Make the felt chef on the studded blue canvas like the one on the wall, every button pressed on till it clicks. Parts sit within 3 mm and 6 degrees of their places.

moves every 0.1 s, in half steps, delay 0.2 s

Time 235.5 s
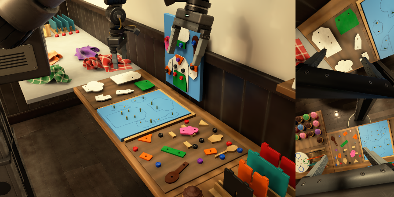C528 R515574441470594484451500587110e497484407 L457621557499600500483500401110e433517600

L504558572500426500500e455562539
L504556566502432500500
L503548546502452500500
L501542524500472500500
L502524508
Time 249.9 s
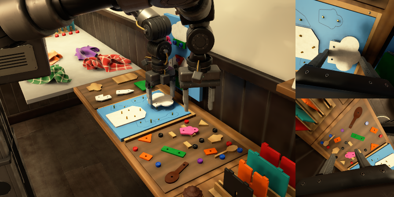C528 R526612434500600500400500498061e505512385 L500642506500600500587500549095e464543545

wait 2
L500500500
L500502498
L500512498
L500522500
L500524500
L500522500
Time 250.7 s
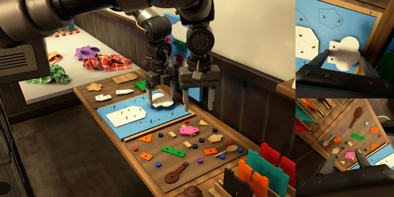C528 R526612434500600500400500498061e505512385 L500643506500600500587500549095e464544545

L500512500
hold
hold
L500500500500500500510
L500500500500500500508
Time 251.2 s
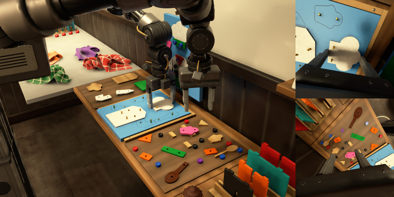C528 R526612434500600500400500498061e505512385 L500647506500600500587500549095e464547543

hold
hold
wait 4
L500496500
L500478500
L496456504
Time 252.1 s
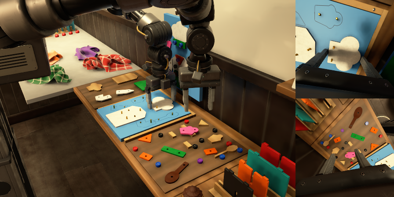C528 R526612434500600500400500498061e505512385 L500647506500600500587500549103e464547543

L481444522
L461444545
L444466571
L436486586e470482603
L438502597e466488599
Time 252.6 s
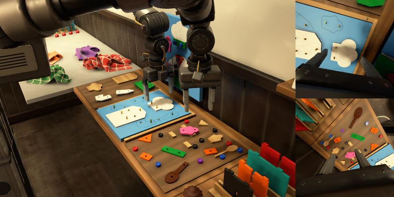C528 R526612434500600500400500498061e505512385 L498639508500600500587500549103e463540551

L450504603
L465504609
L479504611
L489504610500502502500
L494506598
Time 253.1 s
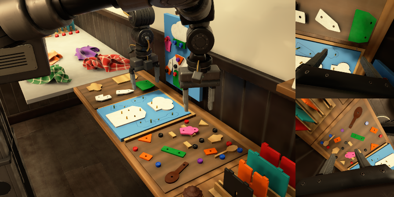C528 R526612434500600500400500498061e505512385 L484636533501600500587499549103e454537576

L498514572e471498539
L499520540e484504518
L498516514
hold
hold
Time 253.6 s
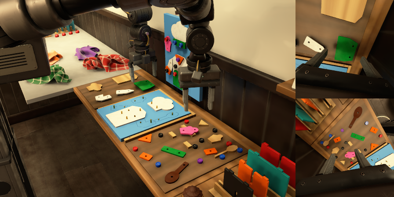C528 R526612434500600500400500498061e505512385 L482639553500600500588500548103e445537589

hold
hold
L502508500500500500480
L502516498
L502522498500498500500
